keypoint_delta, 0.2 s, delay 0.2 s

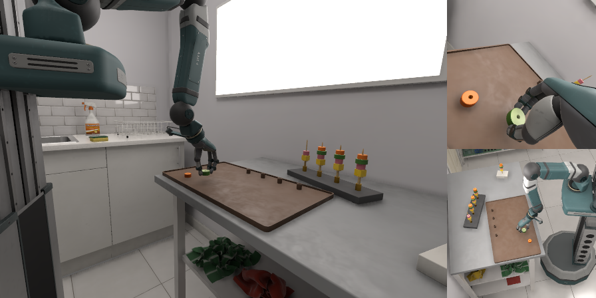R -62 208 759, 0 100 0, 69 0 73, 28, tips 15 24 124, 23 68 125, 6 68 125. Base. Camera 257, 0 16 99, 100 -2 0

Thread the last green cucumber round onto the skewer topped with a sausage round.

R580455522509500512492500485t500504499i500498500m500498499 B500500500
